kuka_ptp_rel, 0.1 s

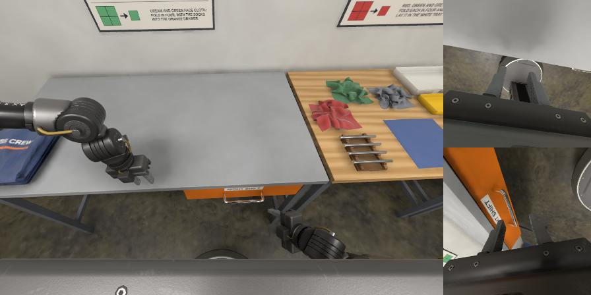R joints 8 52 -85 132 33 -51 -42, 300 -178 806, 55 37 -75, -80 -5 -60, 45. L joints 90 47 -115 124 -61 -12 -14, 402 265 902, 0 -14 -99, 5 -99 14, 39. Torso joints 801. Base. Head 0 54. Camera 123 0 1486, 58 0 -81, 0 -100 0

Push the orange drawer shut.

END
